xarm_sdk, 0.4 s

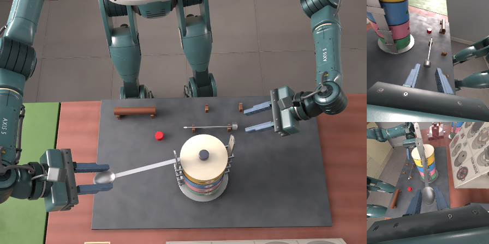R 618 -158 221, -8 77 -63, 100 10 0, 31. L 484 199 64, -11 -80 -59, -99 14 0, 39. Base. Camera 841 1 1004, -38 3 -93, 15 99 -3
right.set_servo_cartesian([618.2, -158.0, 221.1, 179.7, -50.8, 95.9])
right.set_gripper_position(237)
left.set_servo_cartesian([484.1, 199.2, 64.5, -179.5, -53.7, -98.2])
left.set_gripper_position(302)
base.move(0.0, 0.0, 0.0)

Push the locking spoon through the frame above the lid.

right.set_servo_cartesian([613.2, -93.3, 220.8, 179.7, -50.9, 96.0])
right.set_gripper_position(4)
left.set_servo_cartesian([484.1, 199.4, 64.4, -179.5, -53.7, -98.2])
base.move(0.1, 0.1, 0.0)
